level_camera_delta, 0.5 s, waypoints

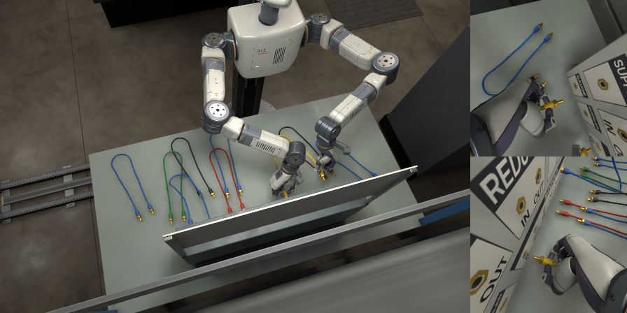R 239 1304 386, 43 85 -32, -90 38 -22, 2, tips 18 34 106, 18 58 108, 7 45 62, -10 43 56, -22 42 50. L 369 1256 460, -40 70 -59, -76 -61 -21, 2, tips 17 -34 106, 18 -58 108, 7 -45 62, -10 -43 55, -22 -42 51. Base. Camera 1350, 2 92 39, 100 -2 0

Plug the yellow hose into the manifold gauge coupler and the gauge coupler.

R504502491499500500498t502510495i502488493m500501499r500501499l501499501 L498500493501500501498t501491496i502511493m500499500r500500500l500500500 B500500500
